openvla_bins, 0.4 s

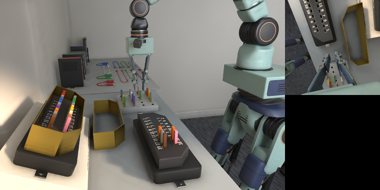R -9 -38 874, 1 95 30, -98 7 -18, 20. Base. Camera 394, -1 -95 -31

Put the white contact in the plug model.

111 108 199 128 128 128 37 128 128 128
